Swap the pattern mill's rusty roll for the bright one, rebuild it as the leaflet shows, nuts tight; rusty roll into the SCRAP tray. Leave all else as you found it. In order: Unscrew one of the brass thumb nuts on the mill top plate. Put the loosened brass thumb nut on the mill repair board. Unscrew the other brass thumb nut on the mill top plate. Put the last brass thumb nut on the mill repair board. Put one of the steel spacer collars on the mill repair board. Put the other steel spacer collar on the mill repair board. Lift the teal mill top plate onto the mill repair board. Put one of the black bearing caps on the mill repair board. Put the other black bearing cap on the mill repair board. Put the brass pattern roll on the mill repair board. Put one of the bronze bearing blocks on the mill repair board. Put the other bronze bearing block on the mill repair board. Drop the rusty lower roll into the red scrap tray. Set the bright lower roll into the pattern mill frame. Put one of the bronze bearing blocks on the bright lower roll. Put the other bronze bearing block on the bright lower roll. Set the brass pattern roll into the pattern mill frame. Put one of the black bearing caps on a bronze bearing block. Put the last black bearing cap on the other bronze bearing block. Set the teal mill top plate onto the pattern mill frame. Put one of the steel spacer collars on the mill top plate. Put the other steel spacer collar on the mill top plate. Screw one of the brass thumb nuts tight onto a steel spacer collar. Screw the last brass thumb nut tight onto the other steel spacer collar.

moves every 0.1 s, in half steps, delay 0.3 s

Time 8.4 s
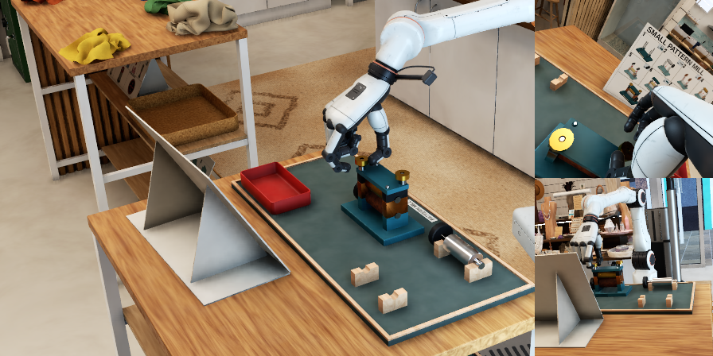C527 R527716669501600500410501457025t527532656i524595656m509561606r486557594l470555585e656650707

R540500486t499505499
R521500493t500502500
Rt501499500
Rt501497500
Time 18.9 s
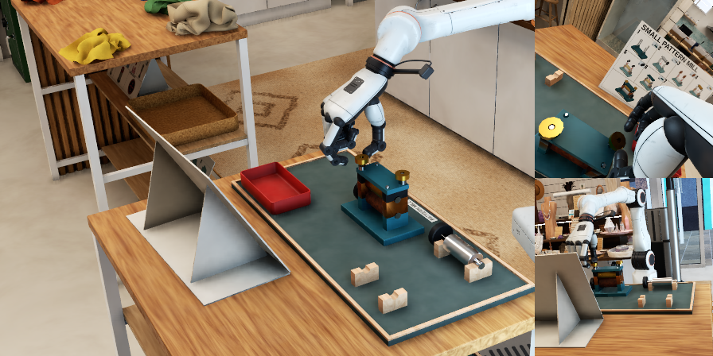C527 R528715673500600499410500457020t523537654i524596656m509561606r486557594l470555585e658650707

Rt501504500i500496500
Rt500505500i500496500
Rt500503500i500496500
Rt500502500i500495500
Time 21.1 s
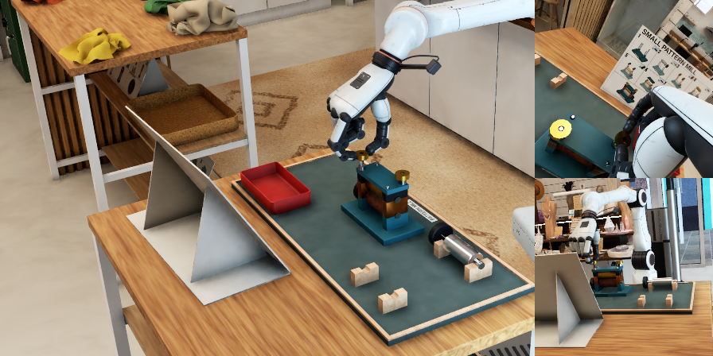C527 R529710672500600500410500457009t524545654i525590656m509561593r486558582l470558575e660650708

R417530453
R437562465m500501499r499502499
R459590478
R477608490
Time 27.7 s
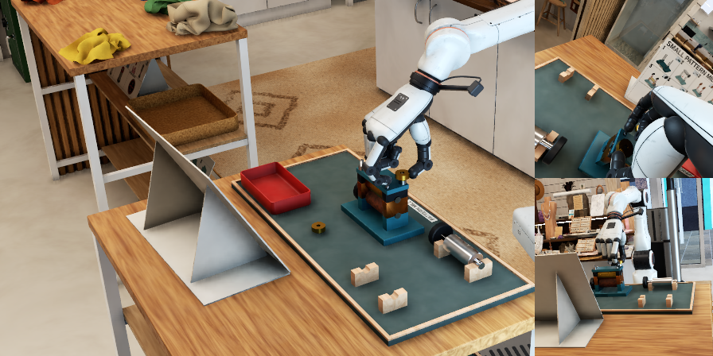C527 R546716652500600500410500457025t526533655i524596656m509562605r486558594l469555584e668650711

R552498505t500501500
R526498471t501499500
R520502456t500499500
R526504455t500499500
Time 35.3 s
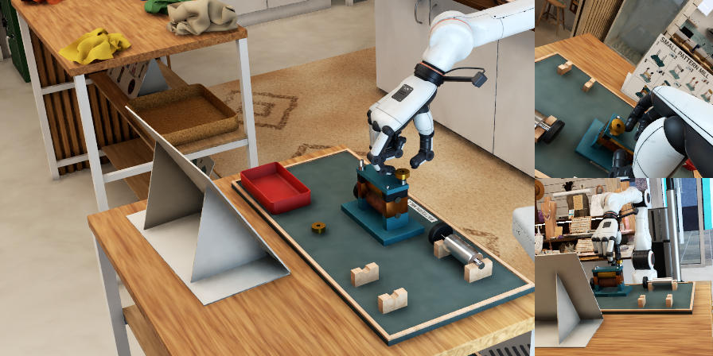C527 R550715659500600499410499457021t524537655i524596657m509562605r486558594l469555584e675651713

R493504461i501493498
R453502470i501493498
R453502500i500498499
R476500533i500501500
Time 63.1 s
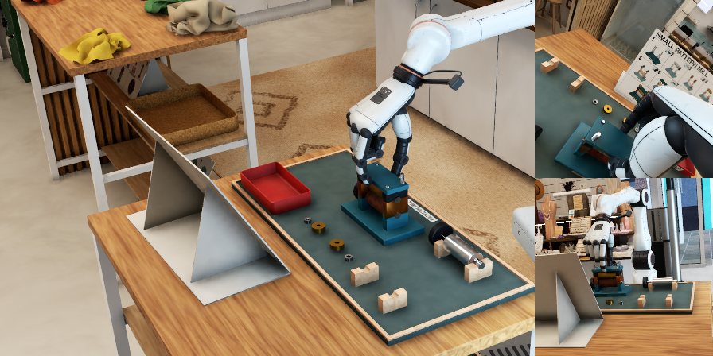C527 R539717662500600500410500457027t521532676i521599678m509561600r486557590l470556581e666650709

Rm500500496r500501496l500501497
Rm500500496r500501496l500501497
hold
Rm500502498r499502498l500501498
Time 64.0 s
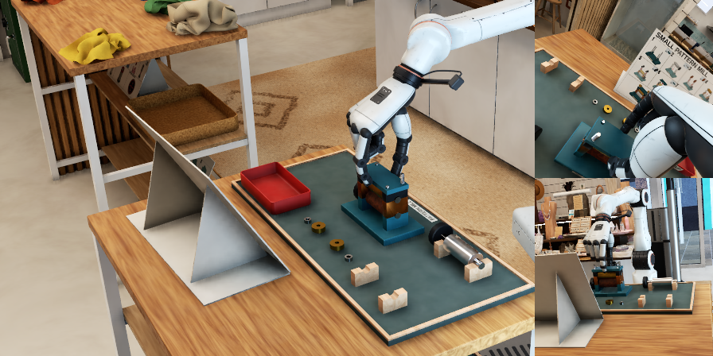C527 R539717662500600500409500458028t521532676i522599678m509563590r486560580l469559573e666650709

R495430498
R463442485
R431458471
R413482462
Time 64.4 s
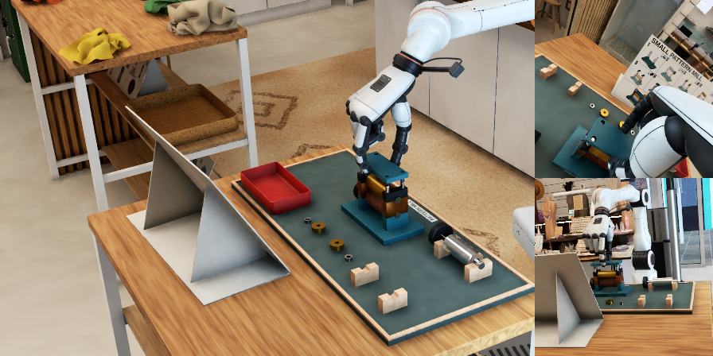C527 R539708662500600500409500458028t521532677i522599678m509564589r486561580l469559572e666650709

R412500460
R421528464
R434556473
R457580482
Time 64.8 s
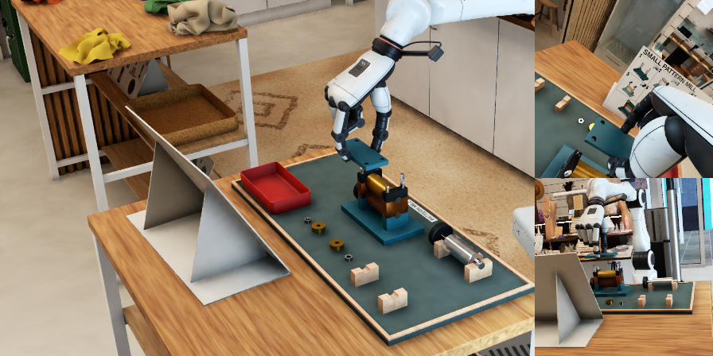C527 R525699656501600501409501457028t522532677i522599678m509564589r486561580l469559572e651650705

R475594491
R488600495
R493598499
R498582501
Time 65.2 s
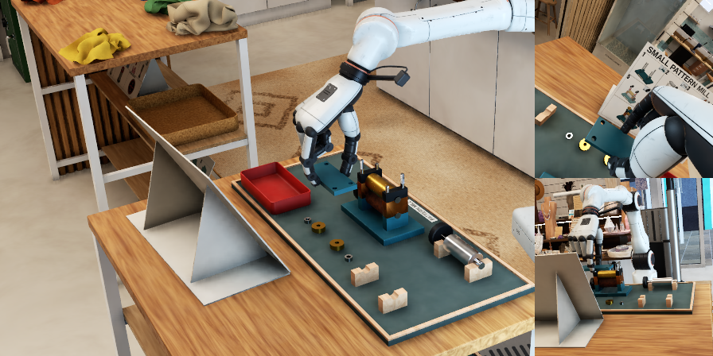C527 R511711649502600501410502457028t522532677i522600678m509564589r486561580l469559572e636653700

R501562502
R504530503
R504508503
hold
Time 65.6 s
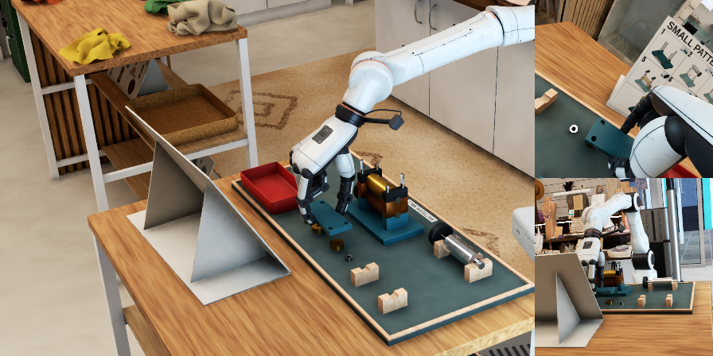C527 R508732648501600500410501457028t522532677i522599678m509564589r486561580l469559572e633654699

hold
R502510504
R502520504498500501500
R502514504
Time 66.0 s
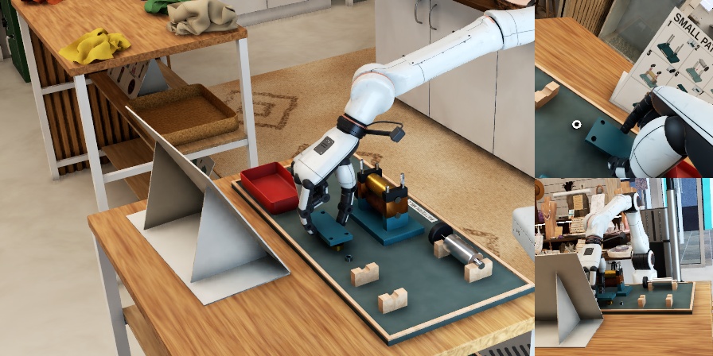C527 R509736648500600500410500457028t522532677i522600678m509564589r486561580l469559572e633654699

R502502504
hold
hold
R501502502t501512498i501489498
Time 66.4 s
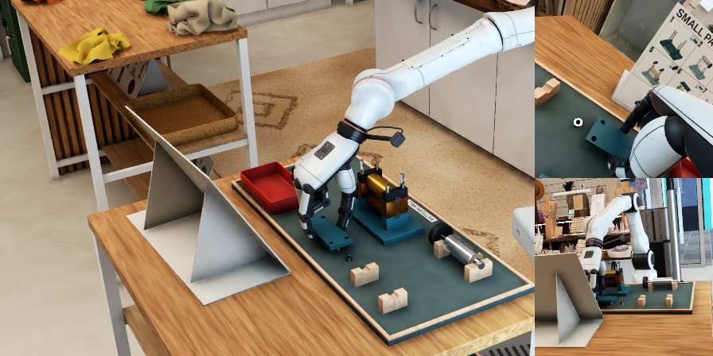C527 R509738648500600499410500457028t522532677i522600678m509564589r486561580l469559572e633654699

Rt499500500i500499500
Rt500499500i500501500
R504496503t500499500i500502500
R504474503t500499500i500502500
R504448503t500498500i500502500
R505422502t500496500i500503500m500499502r500499502l500499502
R508408503i500503500m500499508r500500505
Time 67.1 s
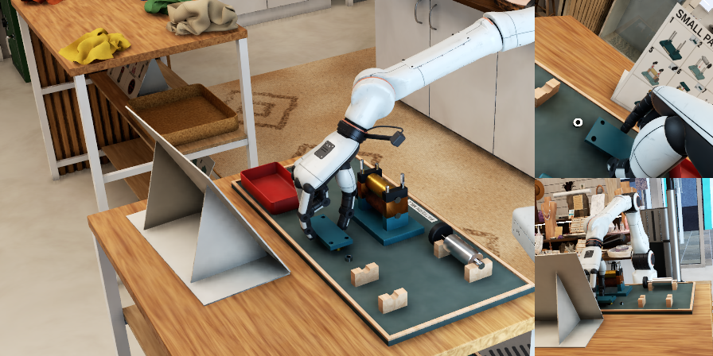C527 R509738648500600499410500457032t521530677i522602678m509564589r486561580l469559572e633654699

R513402502t500498500m500497511r500499506l501497507
R522404504m500498510r500499504l501499504
R540412504m500500507r500496506l502497505
R559426505m500501505r500497505l501498504
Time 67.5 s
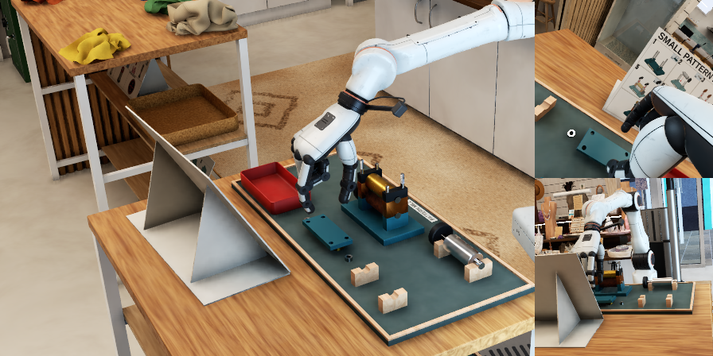C527 R510720648499600499409499457036t521527677i522605678m509563595r486561583l468558574e636653700

R580456506r500498505l501498504
R594486508501498497500r500500503
R599500508r500500503l500501502
R597504508
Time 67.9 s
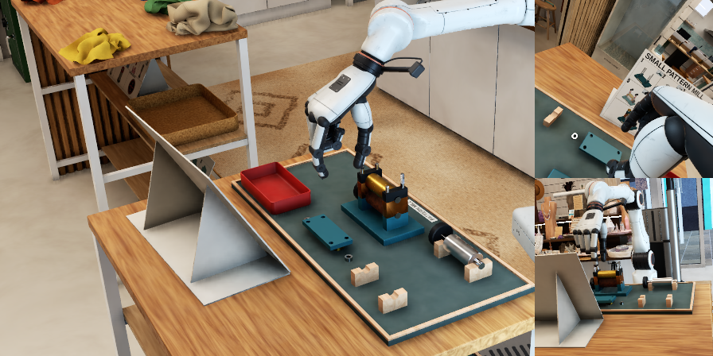C527 R519702649499600499409499458036t521526677i522606678m509562604r486557590l470554581e643651702

R578516507l500501501
R550524506
R524520503
hold
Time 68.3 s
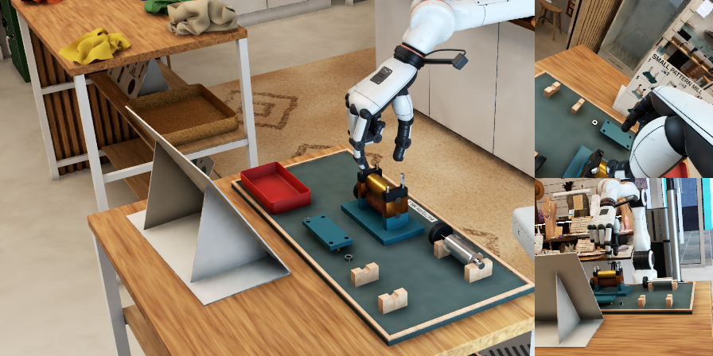C527 R540702650499600499410499457036t521526677i522606678m509562605r486557594l470555584e662650708

hold
R501500502502500499500
Rl501500501
hold
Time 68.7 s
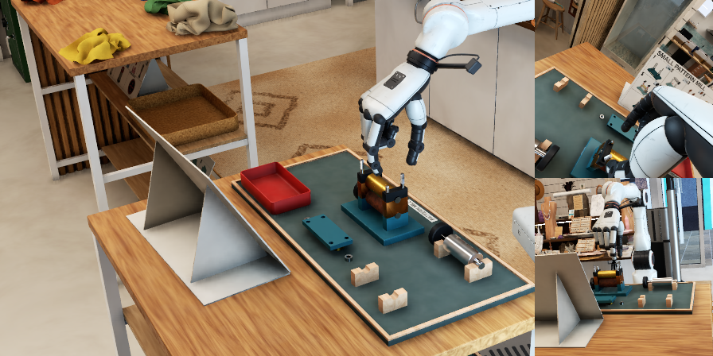C527 R544705651500600499410500457036t521526677i522606678m509562605r486557594l470555584e667650711

R502506504
R502524504
R501546502
R500556500
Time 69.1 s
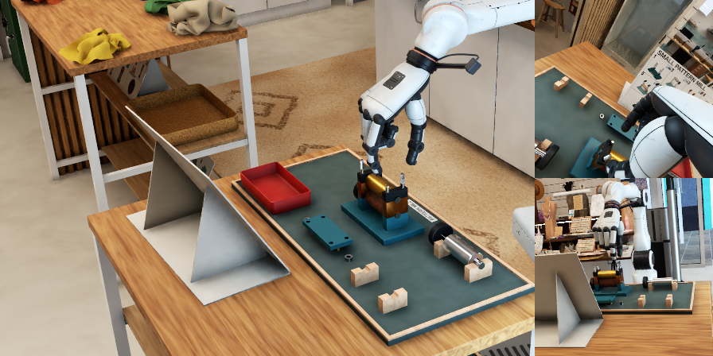C527 R544705651500600500410500457036t521526677i522606678m509562605r486557594l470555585e667650710

R501556502t500504500i500497500
R502540504t500506500i500495500
R502524504i500495500
Rt499500500i500495500
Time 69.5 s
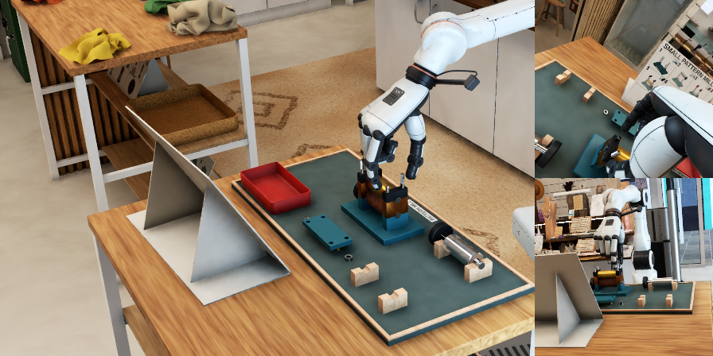C527 R544714651501600501410501457036t521527677i522606678m509562605r486557594l470555585e667650710

R501504502t500499500i500495500
Rt500504499i500497499
Rt501512498i500492498m500500497r500501497l500501497
Rt501519497i501486497m500499495r500500496l501500496
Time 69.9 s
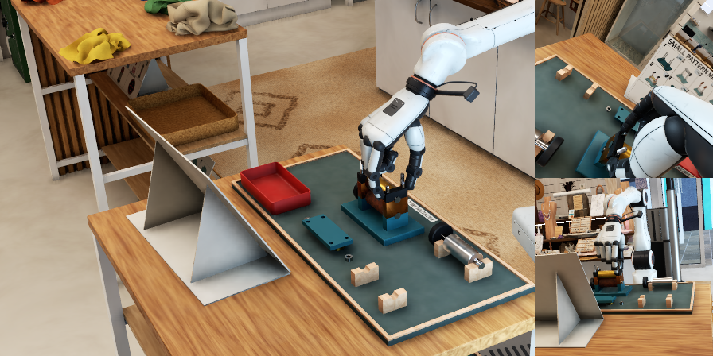C527 R544719651500600500410500457030t521530677i522601678m509562605r486557594l470555585e667650710

Rt502519496i502484496m500500495r500500496l501501496
Ri502483496m500500495r500500496l501501496
Rm500500496r500500496l501501496
Rm500500496r500501496l500501497
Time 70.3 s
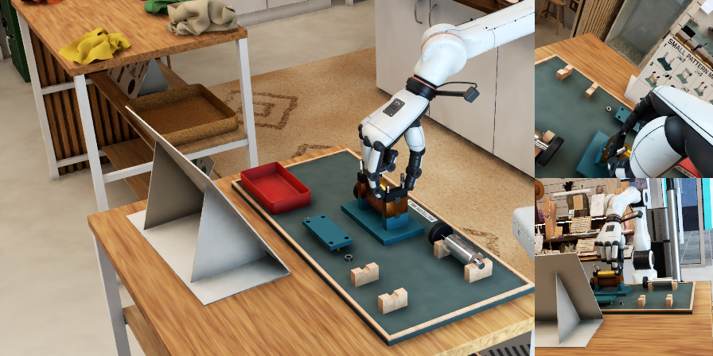C527 R544719651500600500410500457027t521532677i521600678m509561601r486557591l470556582e667650710

R501498502m500500496r500501496l500501497
R501476502m500500496r499501496l500501497
R504452503m500500496r499501496l500501497
R504436503
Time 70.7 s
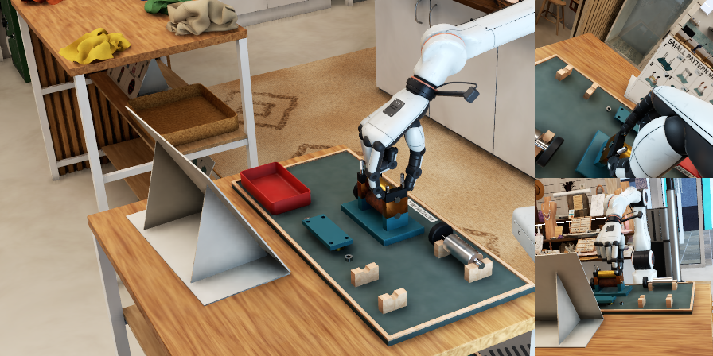C527 R544719651500600500410500457027t522532676i521599678m509562596r486558586l470557577e667650710

R501432506t501518497m500501497r500502498l500501498
R491438530
R479448560m500502498r500502498
R473468586
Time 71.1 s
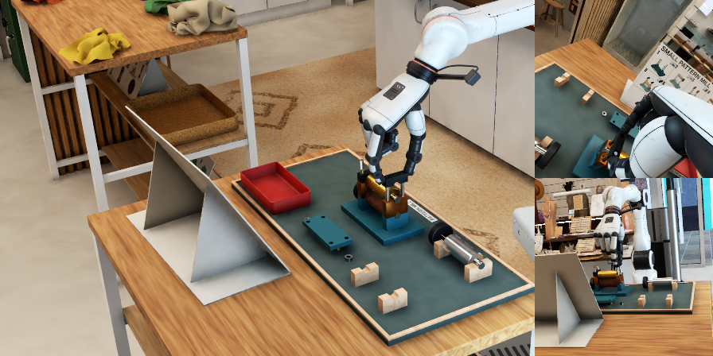C527 R544708651500600500410500457027t522532676i521599678m509562591r486559581l469559574e667650711

R467488601
R465500606
R464502604
R465504606
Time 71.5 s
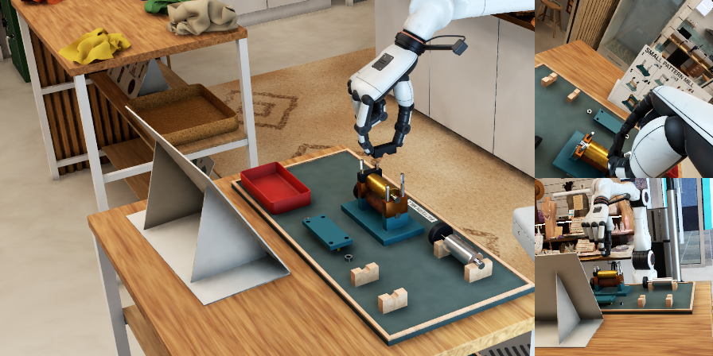C527 R539699665500600500410500457028t522532677i521599678m509564589r486560580l469559572e666650709

R465510606
R465522602
R467538598
R471558587
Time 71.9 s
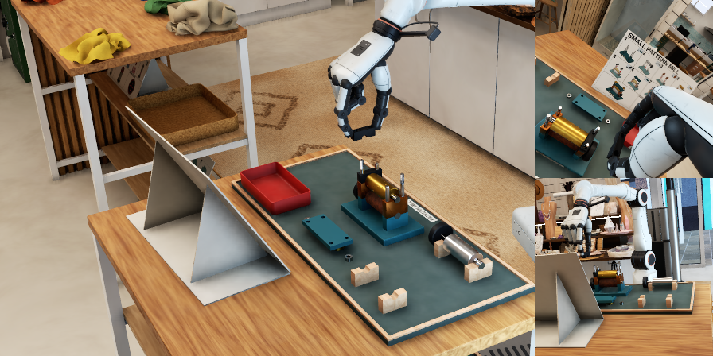C527 R530699687501600499410500457028t522532677i521599678m509564589r486561580l469559572e661650708

R475574578
R481590559
R486600543
R491606527
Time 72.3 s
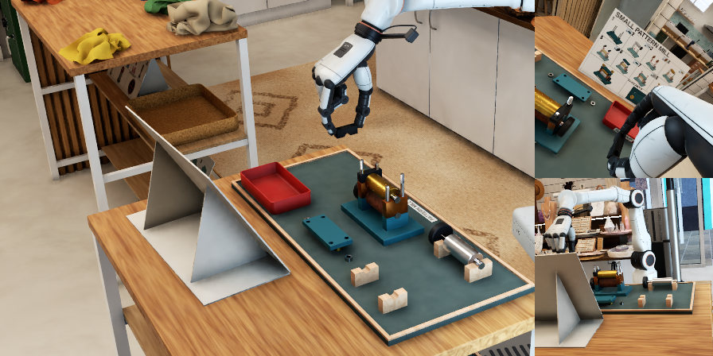C527 R523709707501600499410501457028t522532677i521599678m509564589r486561580l469559572e653650709

R497600515
R501578506
R503550501
R504524498
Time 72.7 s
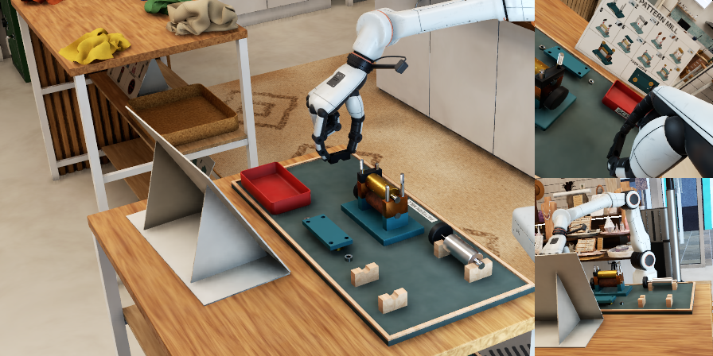C527 R520730716501600500410501457028t521532677i521599678m509564589r486561580l469559572e647651711

R502508499501500502500
Rt500518496
hold
hold
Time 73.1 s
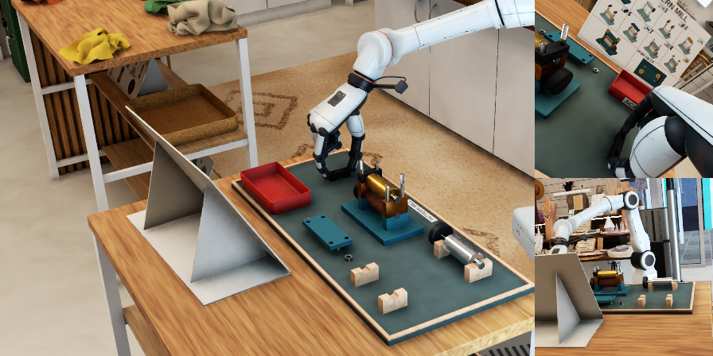C527 R520740716501600500410501457028t521532677i521599678m509564589r486561580l469559572e645651712

hold
R502502499
hold
hold
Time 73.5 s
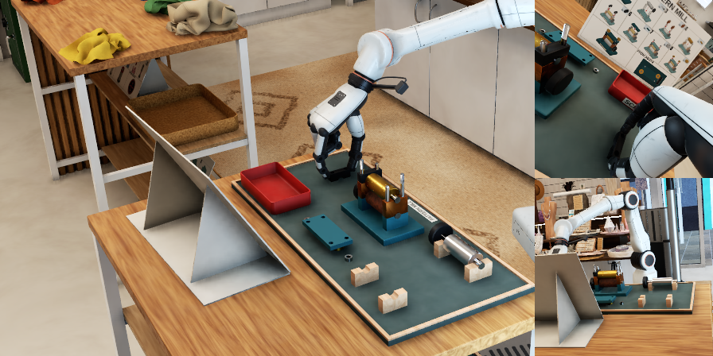C527 R520740716501600500410501457028t521532677i521599678m509564589r486561580l469559572e645651712

hold
Rt501510498i501491498
R503500501t500501500i500499500
Rt500499500i500501500
R501496502t500499500i500501500
R501472502t500498500i500501500
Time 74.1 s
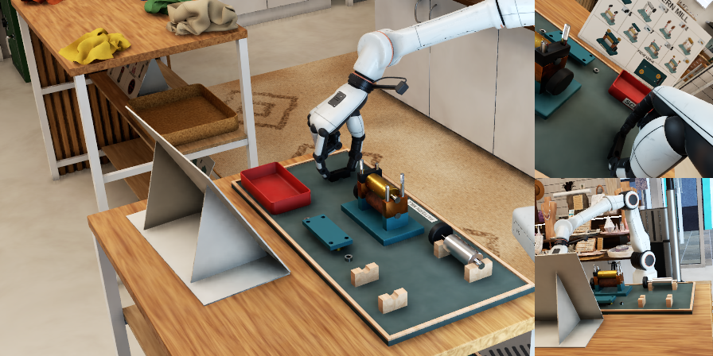C527 R520740716501600500410501457029t520532677i521600678m509564589r486561580l469559572e645651712

R503444501t500498500i500502500
R505418493t500496500i500504500m500499503r500499502l500499502
R508404485t501497500m500498509r500499505l500498505
R512404471m500497511r500499505l500498504
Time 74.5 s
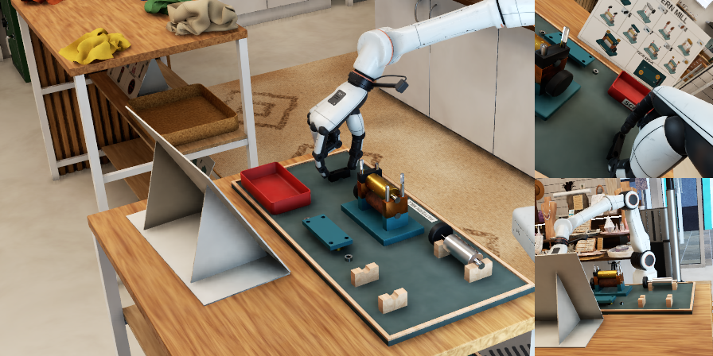C527 R520737716500600500410501457032t520530677i521602678m509564589r486561580l469559572e646651711

R515412456t501500500m500499510r500498509l501498507
R521424437m500500507l501500505
R526438424m500501505r500499507l500500504
R529458413r500500503l500500502
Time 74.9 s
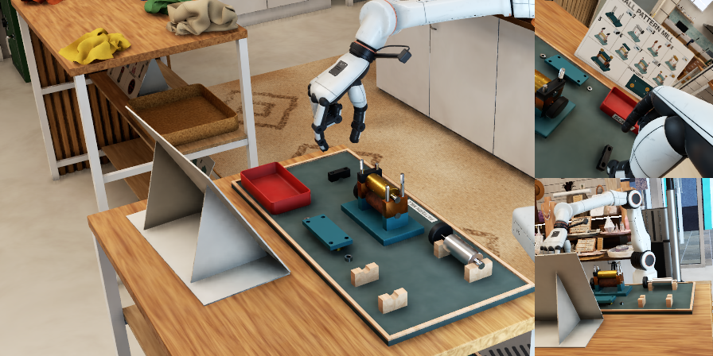C527 R521718712500600500410500457036t520527677i521605678m509561597r486559584l469557576e650650710

R531474407r500500502l501500502
R532488405l501500502
R531498407l501499501
R525512426l500499501
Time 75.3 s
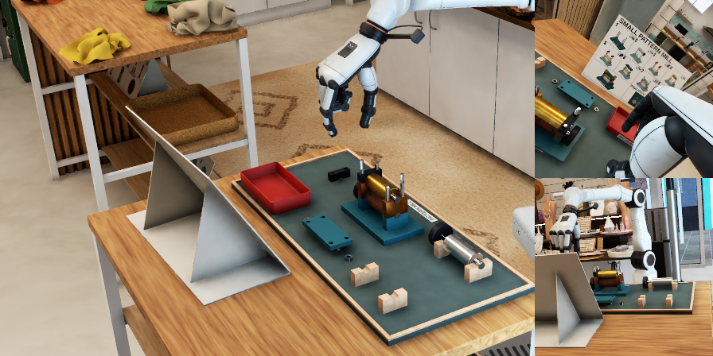C527 R526703696500600501410500457036t521527677i521606678m509562605r486557593l469556582e657650708

R517522451
R509516478
R504506495
hold
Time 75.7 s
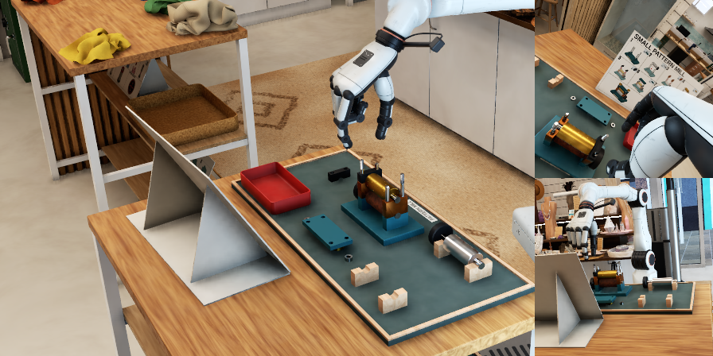C527 R532703676500600501410501457036t521527677i521606678m509562605r486557593l470556584e662650708

hold
R502524504498502501500
R502548504
R502560504
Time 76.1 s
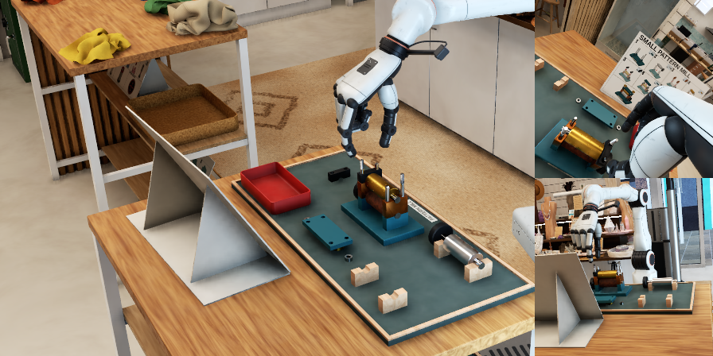C527 R533705673500600501410500457036t521527677i521606678m509562605r486557593l469556584e663650708

R501556502t500503500i500497500
R504540503t500506500i500495500
R504522503
R502510504t501500500i500495500
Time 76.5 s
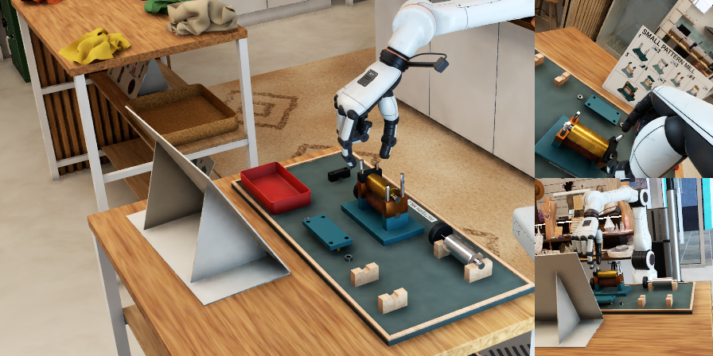C527 R533713673500600500409500458036t521527677i521606678m509562605r486557593l469556584e663650708

Rt500499500i500495500
Rt500501500i500499500
Rt500509499i501495499m500500499r500500499l501500499
Rt501516497i502489497m500499495r500500496l501501496
